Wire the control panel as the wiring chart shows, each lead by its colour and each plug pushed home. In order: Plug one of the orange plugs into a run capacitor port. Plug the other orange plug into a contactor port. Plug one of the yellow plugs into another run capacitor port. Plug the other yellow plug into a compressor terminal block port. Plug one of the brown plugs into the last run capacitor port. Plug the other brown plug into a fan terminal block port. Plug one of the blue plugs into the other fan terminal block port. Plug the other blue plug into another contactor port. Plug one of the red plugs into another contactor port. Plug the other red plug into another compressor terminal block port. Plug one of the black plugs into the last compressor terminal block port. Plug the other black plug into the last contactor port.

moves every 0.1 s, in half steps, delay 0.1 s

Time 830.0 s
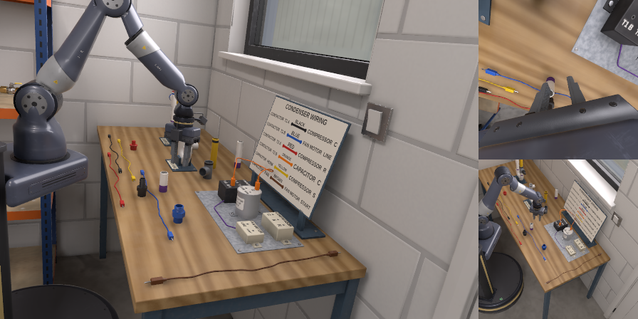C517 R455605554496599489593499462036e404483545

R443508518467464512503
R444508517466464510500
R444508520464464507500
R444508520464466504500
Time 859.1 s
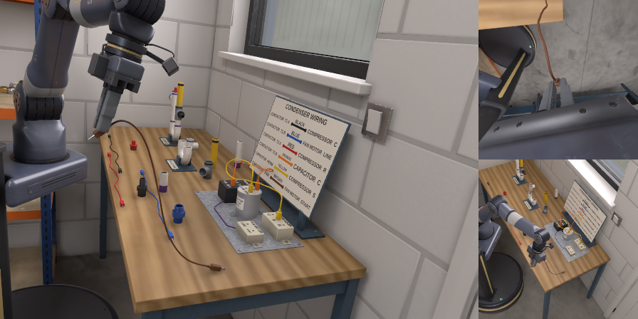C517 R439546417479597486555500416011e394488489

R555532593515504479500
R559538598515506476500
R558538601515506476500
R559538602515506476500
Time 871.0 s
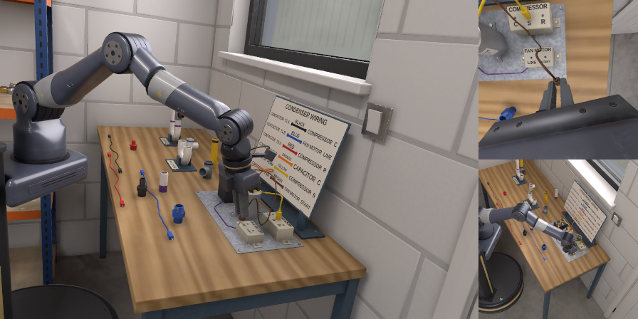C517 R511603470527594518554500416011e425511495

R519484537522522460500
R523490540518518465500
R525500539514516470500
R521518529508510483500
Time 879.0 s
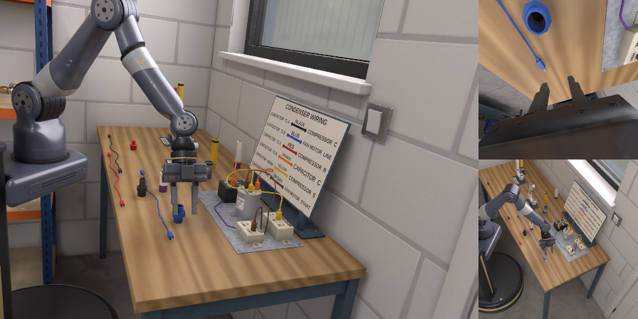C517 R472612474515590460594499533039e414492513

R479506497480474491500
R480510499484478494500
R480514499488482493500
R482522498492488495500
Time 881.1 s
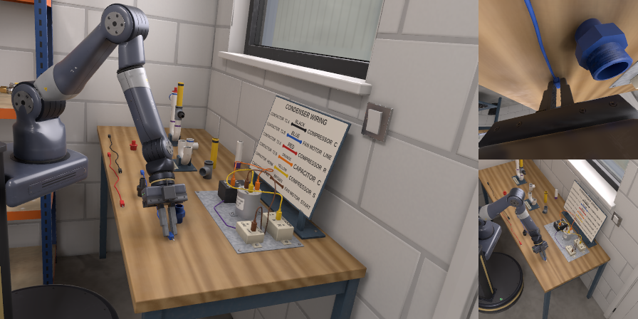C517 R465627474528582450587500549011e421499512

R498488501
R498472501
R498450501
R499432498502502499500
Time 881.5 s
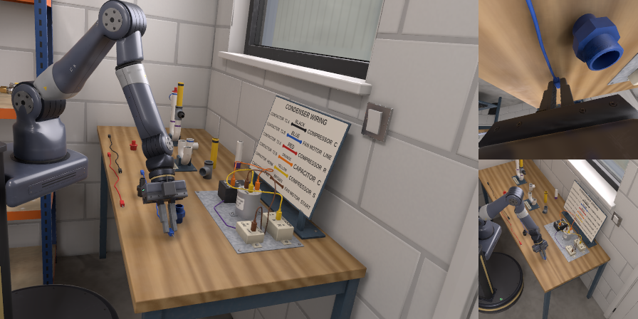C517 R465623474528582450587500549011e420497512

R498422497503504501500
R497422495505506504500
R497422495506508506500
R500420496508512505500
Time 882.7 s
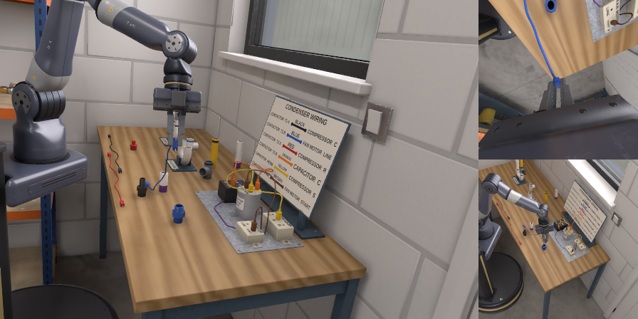C517 R464562470505596472599500516011e388475518

R497394495521524503500
R499402498520520501500
R499420506517518501500
R499438517514516500500
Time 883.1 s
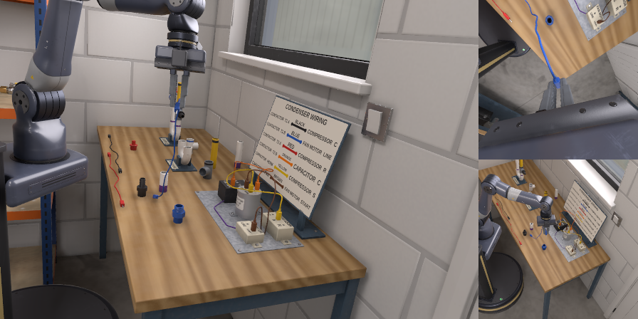C517 R464539470501599487600499500011e387475516

R501458528510512501500
R503470538510510501500
R505486549512512500500
R508502559513514499500
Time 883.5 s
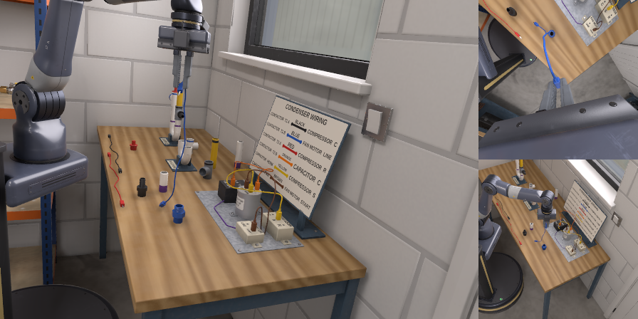C517 R465531478500600496599500489011e388475516

R507516569515516497500
R508528576517518496500
R510538589518520495500
R511546602523524495500
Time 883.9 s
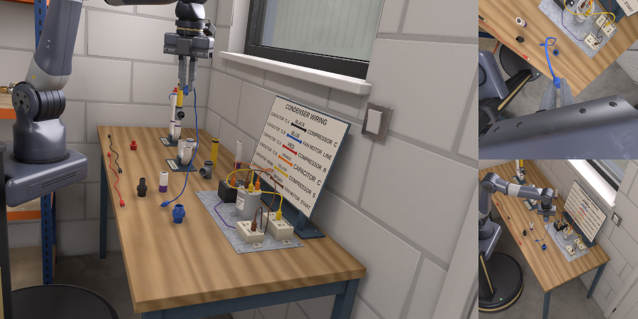C517 R467536495502600508597500475011e386474520

R514550606523524492500
R513552608525526491500
R514552610524526489500
R513550608523526488500
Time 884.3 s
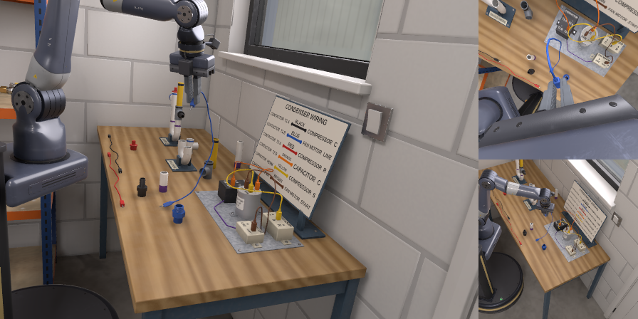C517 R470546515510597522591500459011e384473523

R514548606521524489500
R514548603521524489500
R515542586518520488500
R517538567514518489500
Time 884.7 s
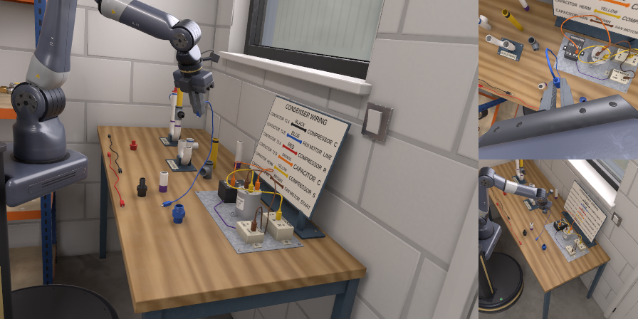C517 R473558539524591534581500442011e381472528

R523536550511516491500
R529534534509512492500
R534530516509510492500
R539528501509512492500
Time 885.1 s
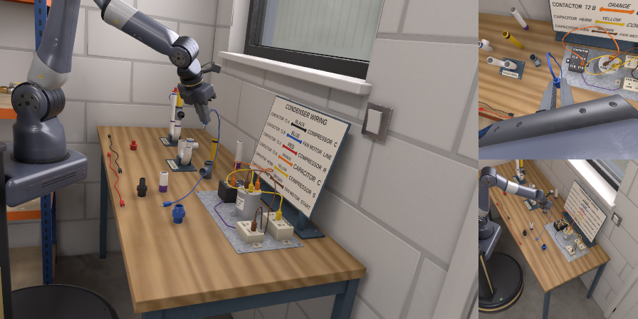C517 R478565547532587537576500435011e384472529

R544526483509514492500
R551526469510514489500
R558524450511516488500
R563524435512520485500
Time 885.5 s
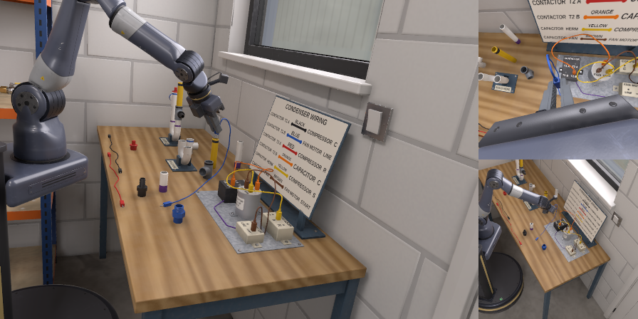C517 R488571542542582540569500427011e392476528

R565528424512524482500
R563530416512524482500
R555532412512524482500
R546532413511522481500
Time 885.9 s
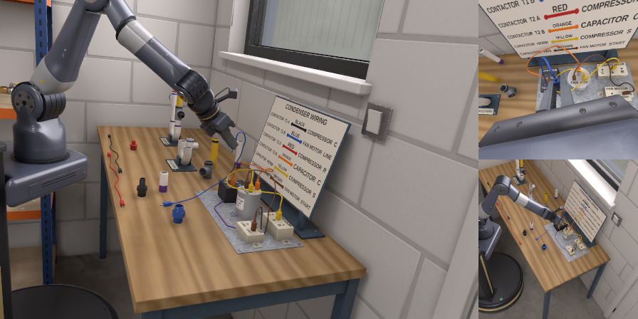C517 R502577526558572539556500417011e402481520

R535534411510522482500
R527536409508520483500
R520540406505516485500
R519546404504512488500
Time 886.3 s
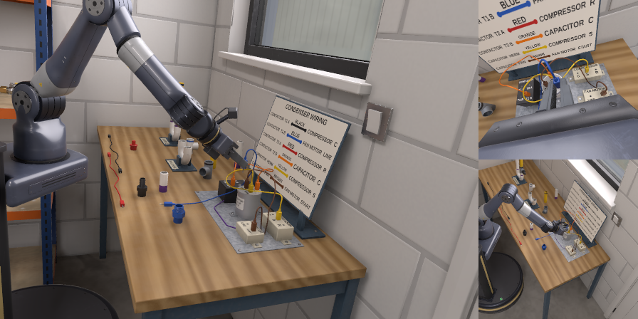C517 R510585506572561534542500409011e410489510

R517544423503508493500
R516542444
R518544472
R516548492500502500500
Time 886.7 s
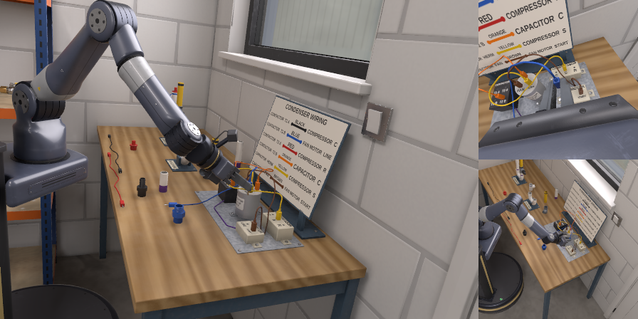C517 R514595490576557531538500407011e417499500

R511544502
R505538504
R501526502
R499516503
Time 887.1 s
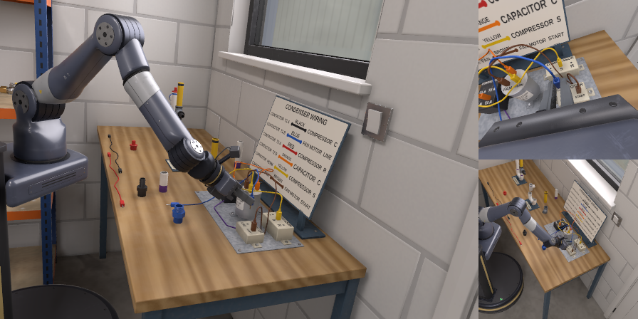C517 R516605490576558531537500407011e422506498

hold
hold
hold
R498504501
R497512499
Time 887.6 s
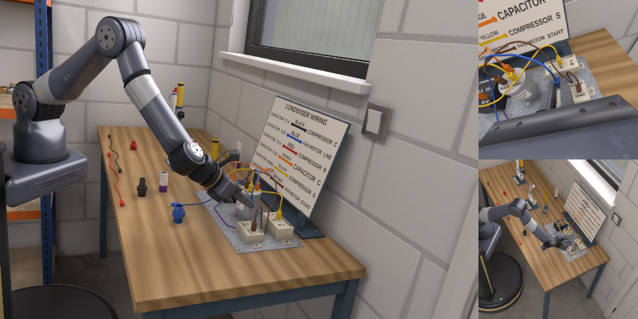C517 R516606491576558531537500407011e423507497

R497522499
R498526501
R498528501
R498526501
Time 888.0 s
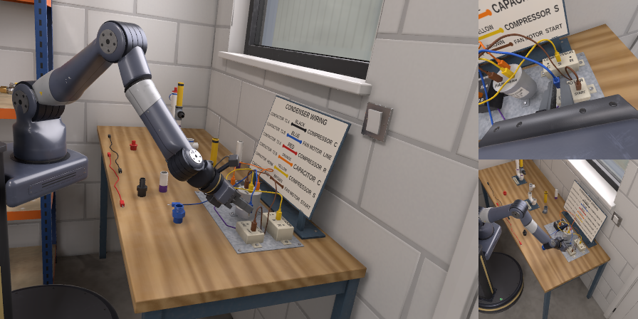C517 R516610490576558531537500407011e424510497

R498522501
R498518501
R498512501
R498506501
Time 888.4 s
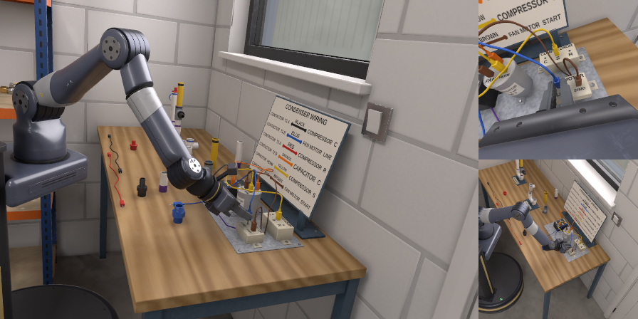C517 R516616490576558531537500407011e426514495

hold
R498504501
hold
hold
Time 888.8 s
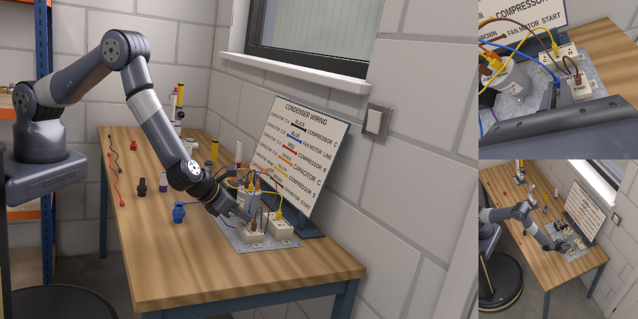C517 R516617490576557531537500407011e427514495

hold
R500506500
R500512500
R498518501
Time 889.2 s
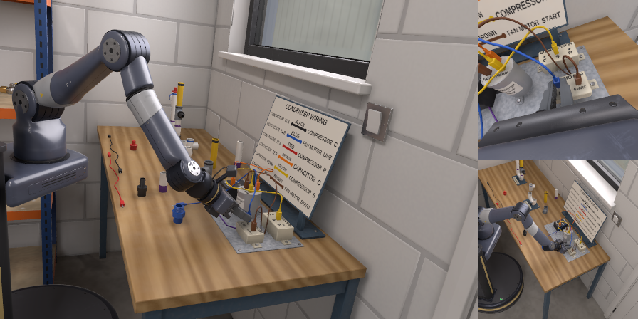C517 R516617490576557531537500407011e427514495

R499526503
R501528502
R501524502
R499526503
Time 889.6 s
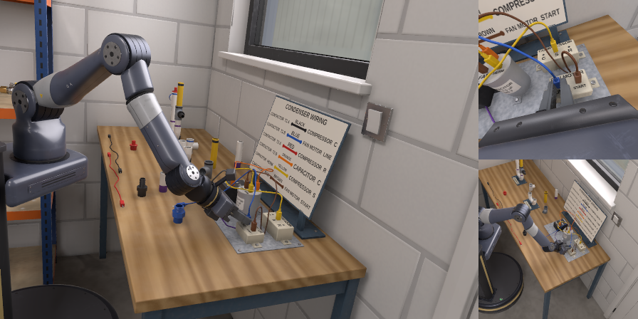C517 R516619490577556531537500407011e428516494

R499524503
R499518503
R499510503
R499504503
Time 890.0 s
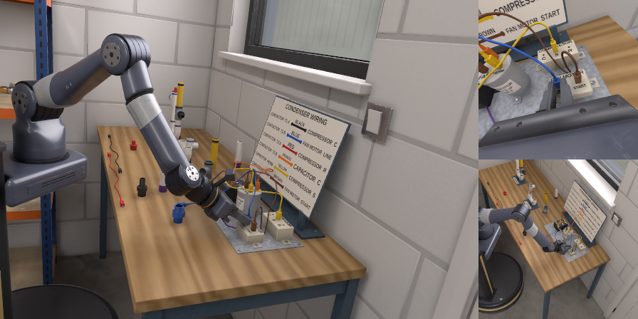C517 R516619490577556531537500407011e427516494

R499496503
R498496501498500501500
hold
hold
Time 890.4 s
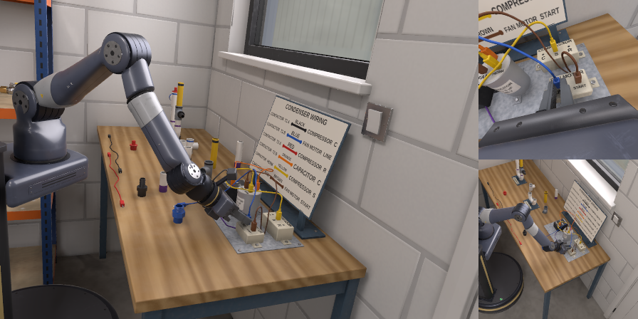C517 R516619490576558530537500407011e427515495

R498494501500500500511
hold
R498498501
hold
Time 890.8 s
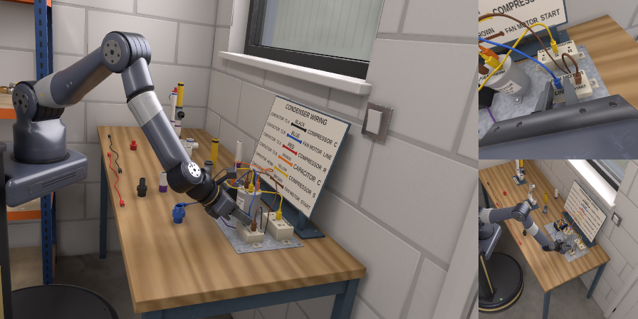C517 R516618490576558530537500407022e427515495

R498498501
R492490498
R481484496
R467474497
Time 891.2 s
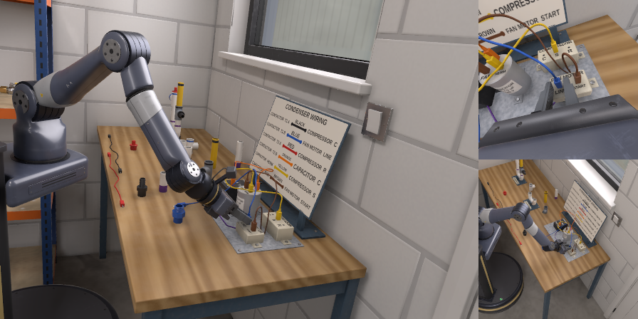C517 R515617490576558530537500407022e427514495

R454468503
R445472512497500507500
R443480523494500513503
R453488526491500523500
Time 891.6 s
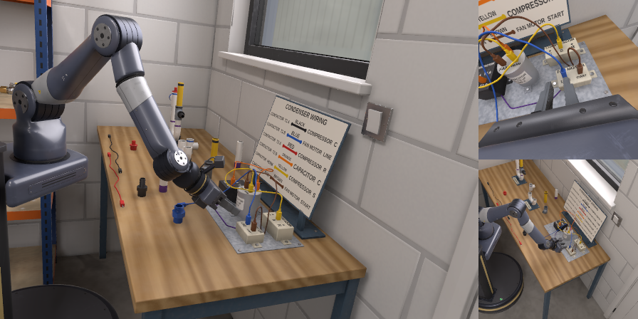C517 R505611491574560529537500407022e421506496

R465494523489500531500
R474496519487502532500
R478496517488502529503
R479498516490502525500
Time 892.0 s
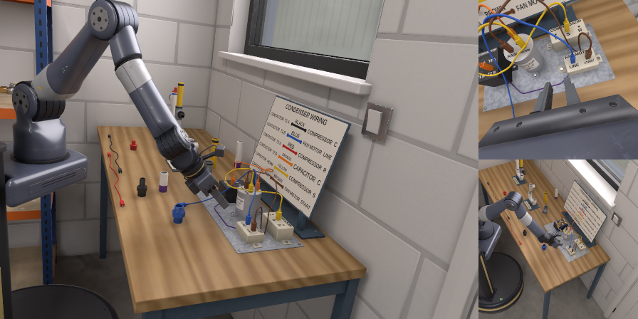C517 R498610496560577523536500407028e417497503

R479498516490502525500
R479498516490500525500
R478498517490500528504
R477502520489502531500
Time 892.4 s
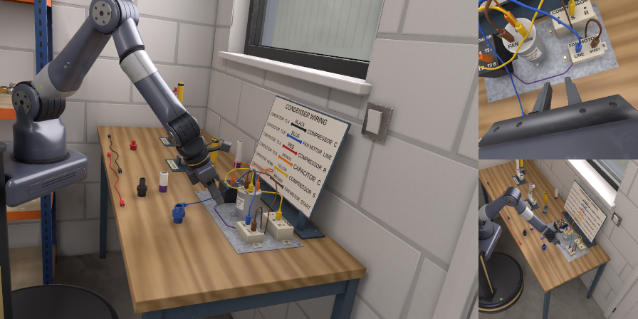C517 R493610499544588517536500407031e415494508

R474500522487502532500
R470500524486502538500
R467502526483502544505
R465504530481502548500
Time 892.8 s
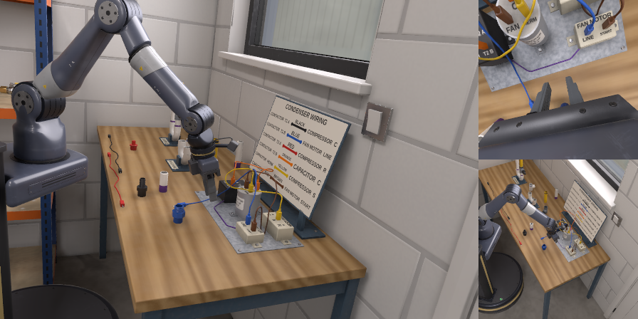C517 R488610504520598508535500406036e416493514

R463502531482502550500
R462502529482502550500
R462502529481502548500
R461504532482502550500
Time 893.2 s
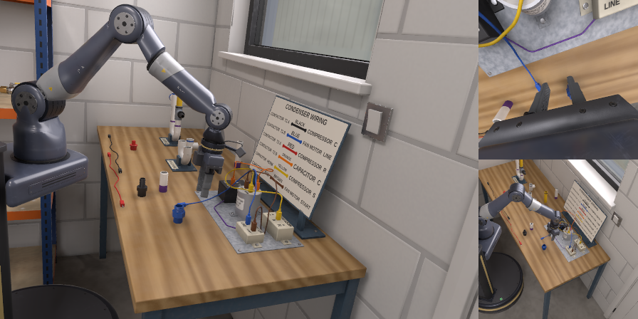C517 R480610510483598494534500406037e423498521

R461504532482502550503
R461506532482502550500
R463508531484502549500
R462516529487502542500
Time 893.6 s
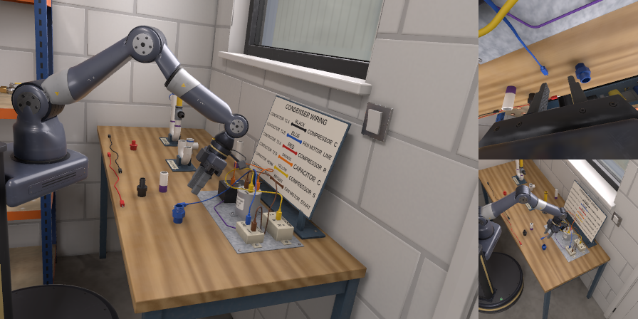C517 R472611517449584482533499406040e432510529

R465524527490502533500
R474530519495502518500
R486534511
R493524504500500500500
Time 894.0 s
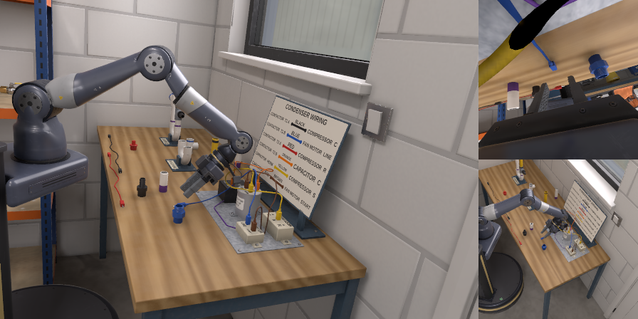C517 R466617522433571478532500405040e439522533

R497516502
R498506501
R498502501
hold
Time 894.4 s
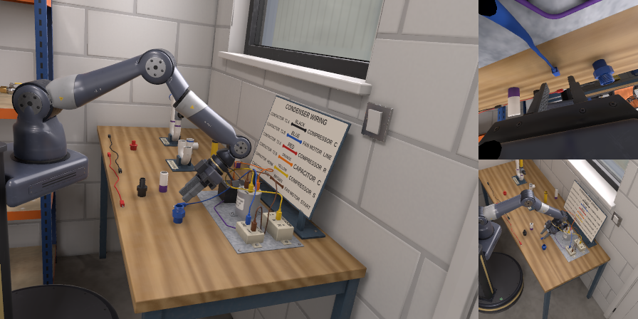C517 R466620522433571477532500405040e440524534

hold
R499506498500500500493
R499514498500498500483
R497524499
R498530501500498500497
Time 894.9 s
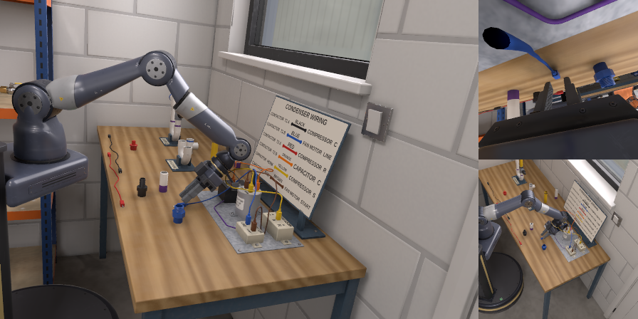C517 R466623522433571477532500405023e440525534

R498524501
R497512499500500500478
R497504499
hold
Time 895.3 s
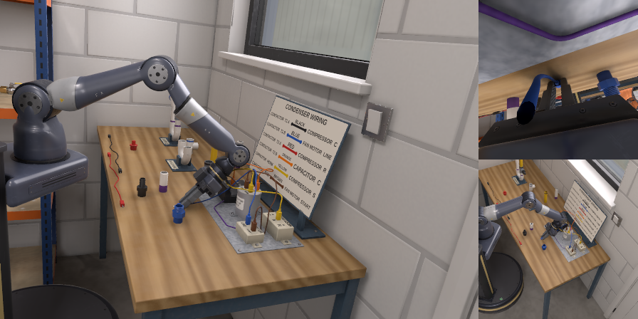C517 R466627522433571477533500406012e442529534

hold
R499498498
R499488498
R500472496
R505452482502500496500
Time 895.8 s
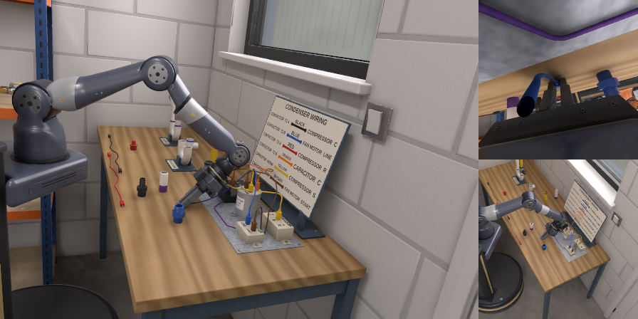C517 R466626522433571477533500406011e441528534

R512436466503500491500
R518426448508498476500
R523422433513498461500
R526422426516498451500
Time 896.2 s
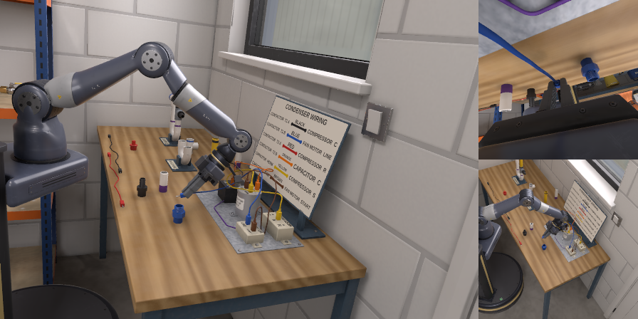C517 R468614515440577479533500406011e436517530

R525428429518498450500
R526436440515498457500
R524442453512500464500
R525452472509500470500
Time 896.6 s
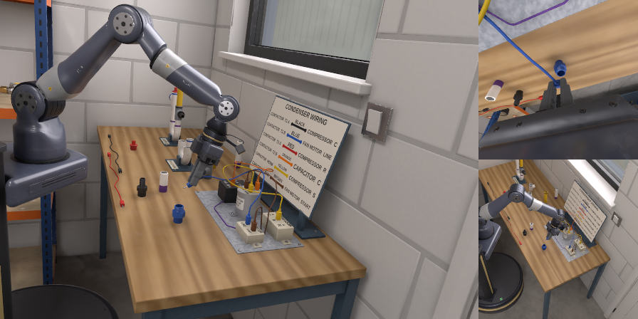C517 R474599500471595489534500406011e421497520

R525458491508498476500
R526468514509498477500
R528474532510500475500
R526484555513498468500
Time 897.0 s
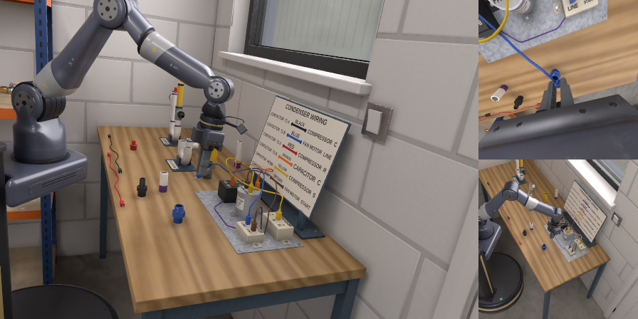C517 R480590498490599496535500406011e414490517

R528490577515498461500
R529498593517498456500
R528502601518498450500
R525502601521498451500
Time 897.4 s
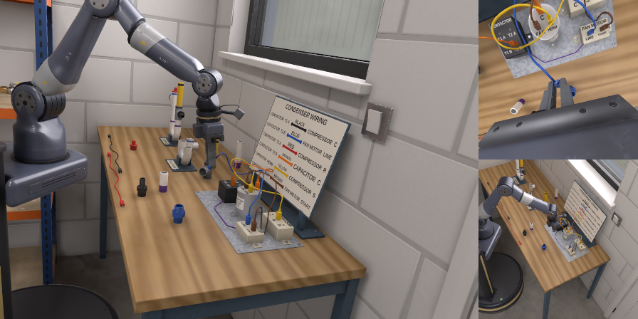C517 R487588516522597508536500407011e404482524

R524502596520498454500
R522502581517498460500
R517502563513498468500
R514504548511500476500
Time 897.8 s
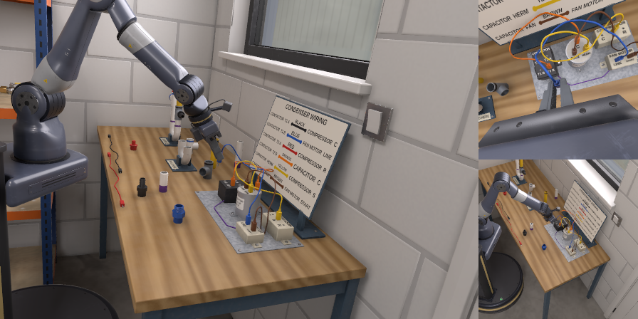C517 R492589533548585519537500407011e402480527

R512504540509500480500
R511504536506498484500
R512504537506498487500
R514508541505500490500
